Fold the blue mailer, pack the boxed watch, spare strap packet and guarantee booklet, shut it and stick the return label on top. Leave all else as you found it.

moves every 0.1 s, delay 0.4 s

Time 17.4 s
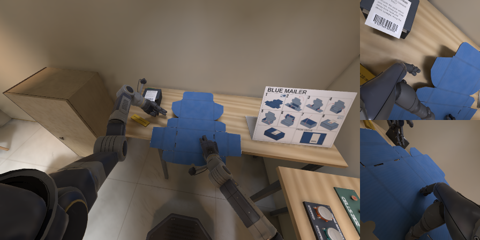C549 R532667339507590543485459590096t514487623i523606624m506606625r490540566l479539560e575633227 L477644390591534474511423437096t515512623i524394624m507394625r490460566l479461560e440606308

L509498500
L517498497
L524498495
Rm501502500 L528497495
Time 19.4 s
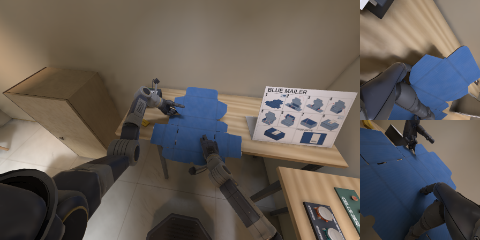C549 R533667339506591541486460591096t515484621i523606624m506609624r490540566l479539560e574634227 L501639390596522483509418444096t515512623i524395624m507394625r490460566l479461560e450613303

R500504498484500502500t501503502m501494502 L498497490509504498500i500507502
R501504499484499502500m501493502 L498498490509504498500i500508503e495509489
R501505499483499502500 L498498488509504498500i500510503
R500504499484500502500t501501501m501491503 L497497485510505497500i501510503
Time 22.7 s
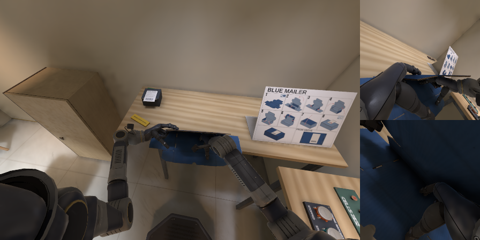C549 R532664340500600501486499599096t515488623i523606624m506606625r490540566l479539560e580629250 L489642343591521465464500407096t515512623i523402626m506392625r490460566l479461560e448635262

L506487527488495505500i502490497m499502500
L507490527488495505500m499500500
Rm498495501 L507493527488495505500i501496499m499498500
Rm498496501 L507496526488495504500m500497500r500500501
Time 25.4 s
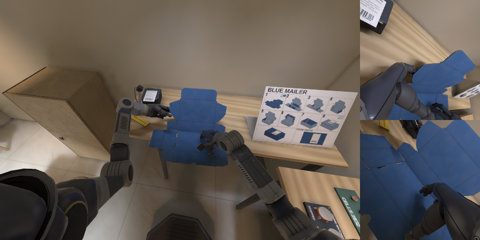C549 R534658340500600500470500595096t515489623i523604624m506605626r490540566l479539560e583627251 L485635377595521475491444418096t515512623i524394624m506394625r490460566l479461560e444624290

R506500506500483500500 L495508499511510508500t500498500i500503500l501500500
R506499506500483501500 L498509498512511508500t500496501i500502501
R506500506500482501500t500501500i500499500m500499500 L498509498512512508500t500492501i500504501m500503500r500500499l500500499
R505500506500482500500 L498509499512512508500t500498500i500502500m500502500r500500501l500500501
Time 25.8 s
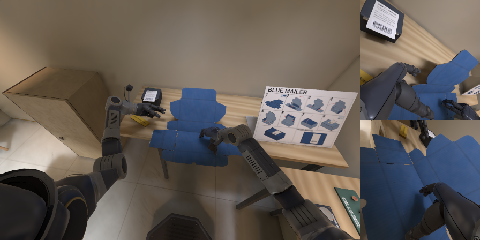C549 R537658343501600500445500583096t515489623i523605625m506604625r490540566l479539560e590622255 L472637378591528471488449415096t515509624i524397625m506397626r490460566l479461559e439620294

R505500506500483500500t500501500i500499500m500498500 L498510499512511507500t500492501i500505501m500505500r500500499l500500499
R505500506500483500500m500499500 L498509498511511507500t500503499i500501499m500501500r500500501l500500501
R506500506500482500500t500501500m500499500 L498509497511511508500t500493501i500503501m500506501r500500499l500500499
R506500506501482500500 L498509497512511508500t500502499i500500499m500503500r500500501l500500501
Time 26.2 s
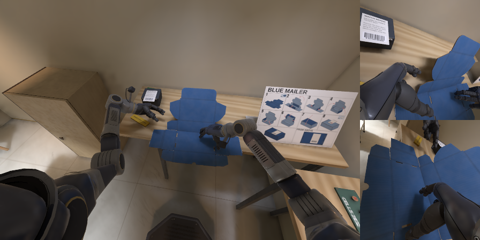C549 R540659346500600500424500566096t515491624i523603625m506604625r490540566l479539560e594616261 L470642377581545462478463410087t515502625i524400626m506400625r490460565l479461559e437617296

R505500506501484500500i500499500m500499500 L498509497512512508500t500498500i500501500
R504503504500487500500 L498509497512512508500t500487500i500507500m500507499r500500498l500500499
R503506503500490500500 L499509498512511508500t500499499i500503500m501504500r500500501l501500500
R502511501500494500500t500500501e495495508 L499510497511511508500t500501499i500502499r500500501
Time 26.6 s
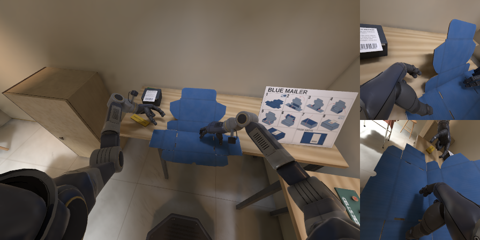C549 R542659350500600500408500540095t515492624i523602625m506602625r490540566l479539560e594610270 L469648377566562458464477409079t515498626i524404626m506405626r490460565l479461559e436615298

R501514500e496499504 L500509497511512507500t500504499i500501499m500501500l500500501
R500514499 L503510497512512507500i500503500
R500511498 L509510497512511508500t500492500m500505499r500500499l500500499
R501510497 L518510498511511508500t501482499i500508500m500509499r500500497l500500497e504504497
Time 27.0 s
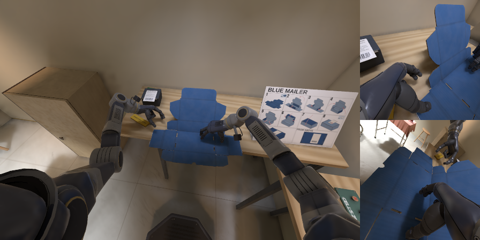C549 R543662352500600500403500525094t515492624i523601625m506602625r490540566l479539560e592607275 L467653376550577460450488414071t515495625i524408626m506410625r490460566l479461559e436615298

R501510498t500501500 L524511499510510507500t500498500i500501500m500501500r499500500l501500500e506504497
L522509499508508505500t500504500i500501500m500499501r500500501l500500501
Rt500502501m500501502 L515505500506505503500
Rm500502502 L507502500503502501500
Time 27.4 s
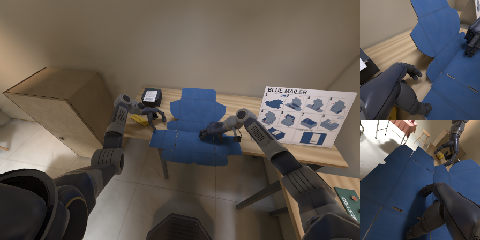C549 R543664353498600501403498525094t515491624i523601625m506601624r490540566l479539560e591608276 L471658376533589468436496423061t515489625i524412626m506414625r490460565l479461559e437616298

Rt499503501
hold
Rt499503501
hold
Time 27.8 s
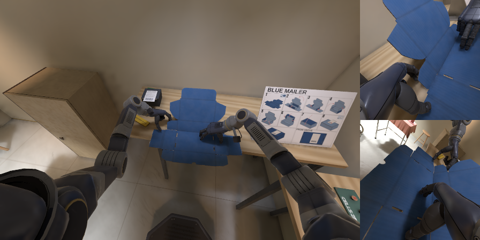C549 R543664353498600501403498525095t515491624i523601625m507600624r490540566l479539560e591608276 L477661376526593473430499428064t515492625i524413626m506413625r490460566l479461559e439618297

Rm499503502
Rt499503501
L499500501
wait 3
Rt499503500 L498496493503504499500
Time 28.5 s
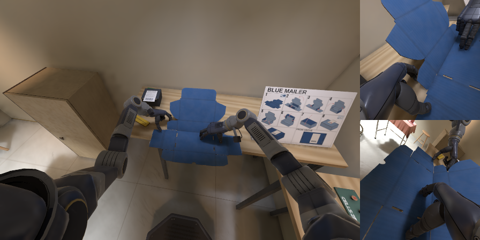C549 R543664353498600502403497525094t515492624i523601625m507601625r490540566l479539560e591608276 L477661376526593473430499429065t515493625i524413626m506413625r490460566l478461560e439618297

Rm499503501 L496492486507508498500
Rm499504501 L495491485509511497500
L496492486511513496500
Rt499502499 L500493487512514497500i501501500
Rt499499498 L504493487511514499500
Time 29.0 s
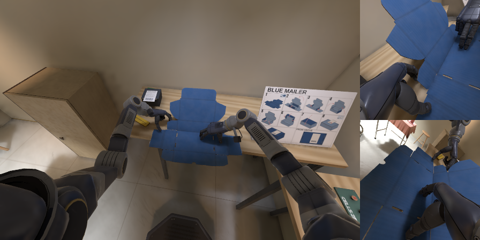C549 R543664353498600501403497525093t515492624i523601625m507601625r490540566l479539560e591608276 L476660375526593475427502432065t515493625i523412626m506413625r490460566l478461560e438620294

Rt498496497 L509493487511514500500
Rt498495498 L513494488512514501500i501501499
L516496489512514503500
Rt501501502m499505501 L520497491512514504500m501496500
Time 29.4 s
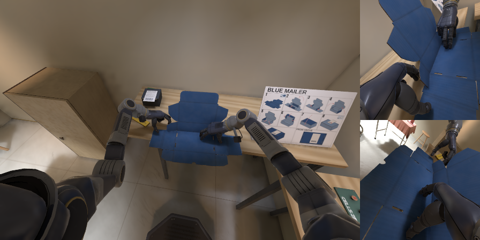C549 R543664353497600502403497525092t515493623i523601625m507601625r490540566l479539560e591608276 L476657369526596487416516448065t515493625i523413626m506413625r490460566l478461560e438623289

Rt501503503m499506501 L521500494513513506500i500499500m501496499
L521502496514511507500i500498500m501496499
Rm499502501 L523505499514510507500m501495500
Rt502508503i500497501m500498501r500500499l500501499 L525508503513510508500m501494500
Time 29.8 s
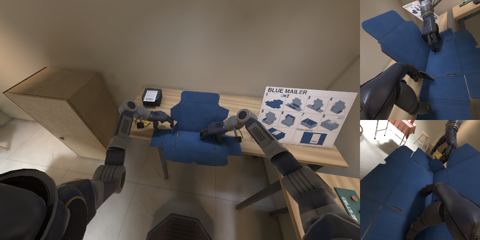C549 R544664353497600502403496525096t514489621i523601625m506600625r490540566l479539560e592608275 L481654365522598500407521470063t515493625i524415625m506416626r490460566l478461560e439626286

Rr500500497l500500497 L523511507512508507500i500500501m501496500
Rt502506502i500498501 L520512508511506506500
Rt501505502m500498501r500500497l500500497 L512508505507504503500m500499500
Rt501504502i500501500m500499501r500501498
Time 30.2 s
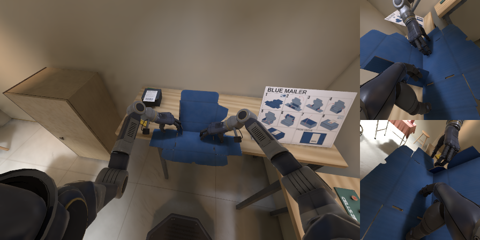C549 R544664353497600502403497525096t513489623i523601625m506602625r490540566l479539560e591608276 L489656365514598517402516490065t515493625i524413625m506413625r490460566l478461560e441627285

Rr500501500l500501500 L498499500500500500500m500500501
Rt501507502i500499500m500497501r500501500 L494497498498499499500
Rt501509502r500501499l501501499 L484493495494499497500m500501500
Rt501507502m500497501r500501498 L475490493491498495500m499502500
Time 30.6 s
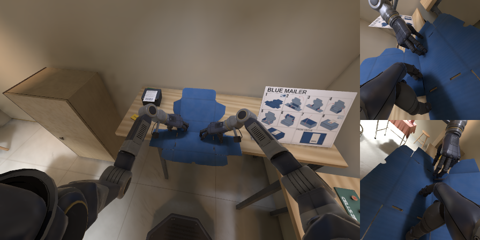C549 R543664353498600502403497525095t514489623i523599626m506601625r490540562l478539556e591608276 L496659368509595529400509499066t515493625i524413626m507411625r490460566l478461560e443627285

Rt501506502i500501500m500498501 L469492497492498492500
Rt501505502 L468496501494499490500
Rt501504502m500499502r500499501l500499501 L470497501496499488500m500501500
Rt501506502m500498502r500499502 L473497498498499486500
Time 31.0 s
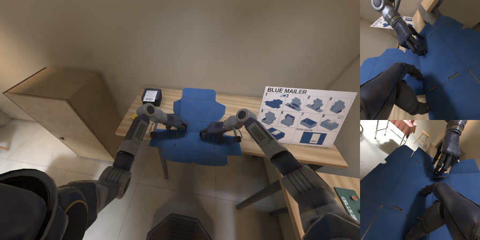C549 R543664353498600502403498525095t514489623i523599626m506601624r490541562l479540556e591608276 L491657366511597523401512498066t515493625i524413626m507411625r490460566l478461560e441627285

Rt501511503i500498500m500496502r500500501 L476497492499499484500
Rt501508502i500499500m500497501r500501498l500501498 L481495487500499482500
Rt501506502m500498501l500501498 L486496482501499482500
Rt501505501i500501500 L490498477502499482500
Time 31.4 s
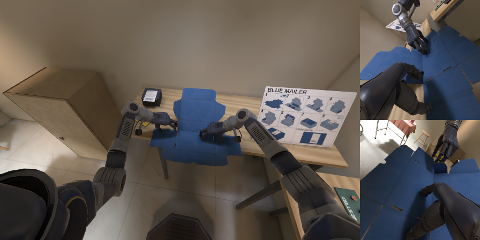C549 R543664353498600501403498525095t514489623i523599626m506601624r490541561l479540555e591608276 L480655365525596517404526494065t515493625i524413626m506413626r490460566l478461560e438626285

Rt501504501m500499501r500500501l501500501 L493499474503499482500
Rt501506502 L495500472504499483500
Rt501505502 L497502472504498483500
Rt501504502r500499501l500499501 L498504471504498482500
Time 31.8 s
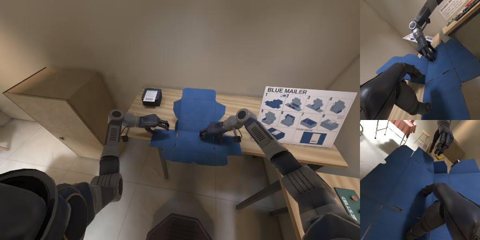C549 R543664353498600501403498525095t514490624i523599626m506601624r490542560l478540554e591608276 L472653359551584518416553493065t515493625i524413626m506413626r490460566l478461560e437630276

Rr500499501l500499501 L499512470505499482500
Rt501505502 L502521470505499483500
L511525472503499486500
Rt501505502 L520522477502499489500
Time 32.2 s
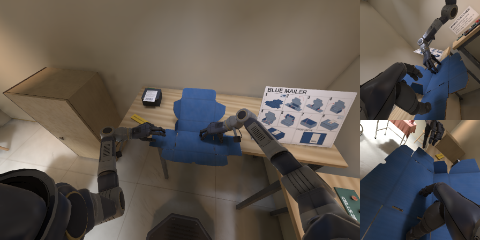C549 R543664353498600501403498525095t514490624i523599626m506601624r490541561l479540555e591608276 L471652346571566525433574495065t515493625i524413626m506413626r490460566l478461560e441634264

L525507486
L526490494500500500500
L522477498499500504500
Rt501506502m500498502 L517471499498499506500
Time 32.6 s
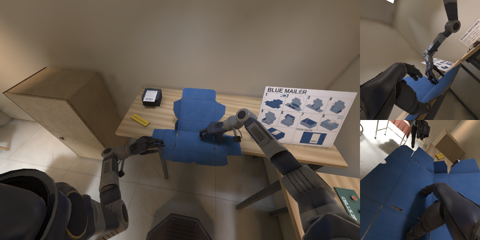C549 R543664353498600501403498525095t514490623i523599626m506601624r490541562l479539556e591608276 L474660334584545530453588499065t515493625i524413626m506413625r490460566l478461560e446636256

Rt501505502 L520473499498499507500
Rm500499502 L526478498498499507500
Rt501507502i500499500m500498501 L530488497498499506500t500497500
Rr500501499l500501499 L532497497498499506500
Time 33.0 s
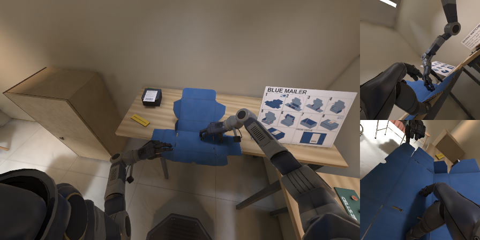C549 R543664353498600501403498525095t514490623i523599626m506601624r490541562l479539556e591608276 L484655331583546530452588498066t515495624i524413626m506413625r490460566l478461560e449637248

Rt501508502m500497501r500501498l500501498 L530506498498499506500t500496500
Rt501507502 L525513498499499505500
Rt501506502m500498502 L520516498499499504500t501497500
Rt501505502i501500500 L515515499499499504500
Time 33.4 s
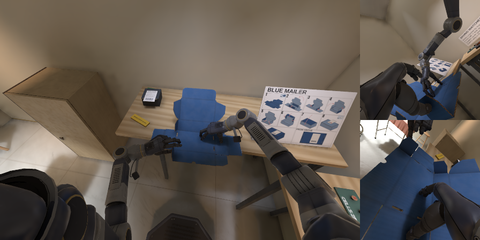C549 R543664353498600501403498525095t514490624i523599626m506601624r490541562l479539556e591608276 L496648331577556530443582495067t515495624i524413626m506413625r490460566l478461560e450636243

Rt501504502i500501500m500499502r500500501l500500501 L508509499
Rt501504501m500499501 Lt501500500
Rt501503501i500501500r500499502l500499502 L498499500t501501500
Rm500499501 L495495501500500499500
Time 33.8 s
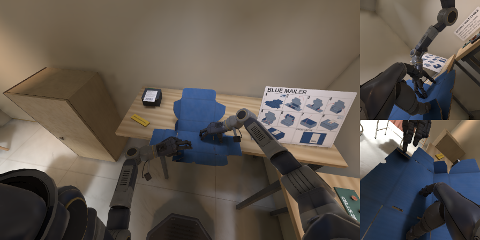C549 R543664353498600501403498525094t514490624i523599626m506601624r490541560l479540554e591608276 L506653330572563529436577492063t514491624i524413626m506413625r490460566l478461560e450636241

Rr500499502l501499502 L487489501501500497500t501502500
Rt501503501 L480483502501501495500t500503500
Rt501505502r500500502 L475485502501501494500
Rt501509502i500498500m500496501r499501500l500501500 L471489501502501494500
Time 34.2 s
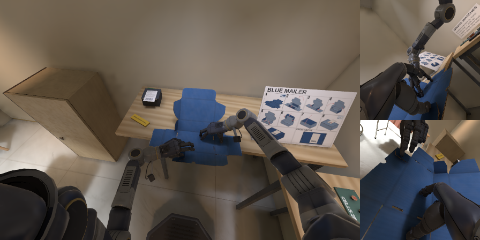C549 R543664353498600501403498525095t514490623i523600626m506601624r490541562l478540556e591608276 L507654330571563529436576492063t515491624i524413626m506413625r490460566l478461560e450636241

Rr500500497l500501498 L469493496502501495500
Rm500497501 L470495490502500496500t500503500i500497500m500497500
Rt501506502i500499500m500498502r500500497l500500498 L482498483504498497500
Ri501500500 L495501478507497498500t500504500i500496500m500496500
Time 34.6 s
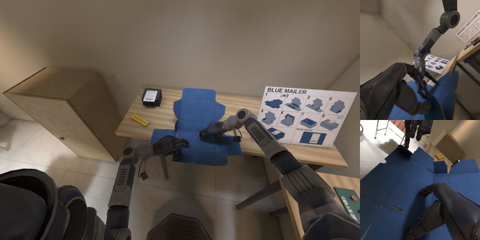C549 R543664353498600501403498525095t514490624i523600626m506601624r491540564l479539557e591608276 L498648330576557530441581494065t515493624i524413626m506413625r490460566l478461560e450636243

Rt501504502i500501500m500499502r500501500 L502503476509497498500t500504500i500496500m500496500
Rr500500501l500500501 L504504476509496497500t500504500i500496500m500496500e514494476
Rt501503501m500499501r500500502 L507507477509496497500t500504500i500495500m500495500
Rr500500502l501500502 L511509479510496497500t500504500m500496500
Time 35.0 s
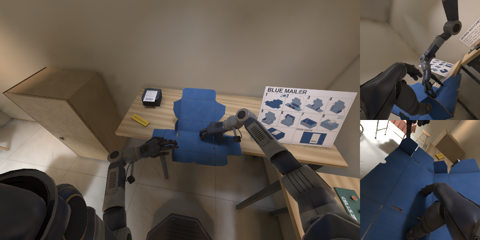C549 R543664353498600501403498525094t514490624i523599626m506601624r490540561l479540555e591608276 L488646326579552533446584497069t515495624i524411626m506411626r490460566l478461560e452636240

Rr500500502 L516513480511495496500t500505500i500496500m500495500
Rt501503501i500501500m500500501 L520515482512495496500t500504500i500496500m500496500
Rt501506502i500499500m500498502 L517513487509496497500t500503500
Rr500500499 L511509492506497499500
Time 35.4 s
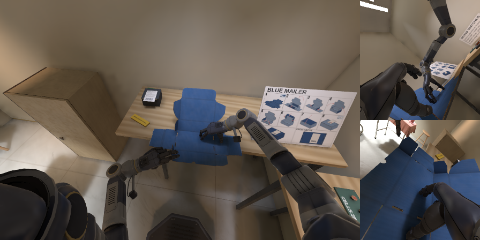C549 R543664353498600501403498525095t514490624i523600626m506601624r490541562l478540556e591608276 L490648315578542546449586507080t515501624i524405626m507405626r490460566l478461560e459632226

Rl500500499 L505504496
Rt501505501m500499501 L501501499501500500500
Rt501504501i500501500
hold
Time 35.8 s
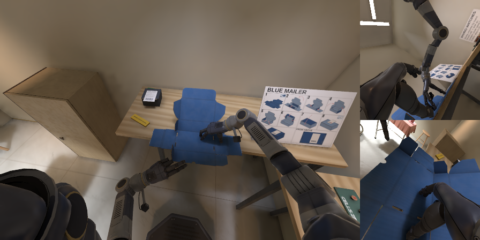C549 R543664353498600501403498525095t514490624i523599626m506601624r490541563l479540557e591608277 L498653309576530557453587517090t515505624i524401626m507401626r490460566l478461560e462630220

Rt501503501r500500501l500500501 L501502502
L507515509500501500500
Rm500500501 L514526517
Rr500500501l500500501 L515524521
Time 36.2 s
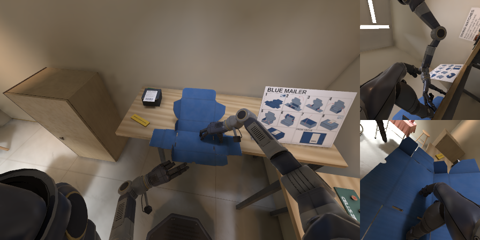C549 R543664353498600501403498525095t514490624i523600626m506601624r490541562l479540556e591608276 L499654308576529558453586518090t515506624i524401626m507401626r490460566l478461560e462630220

L512515522
Rr500500501 L509505520
Rt501503501 L507497517
L504488510498499501500
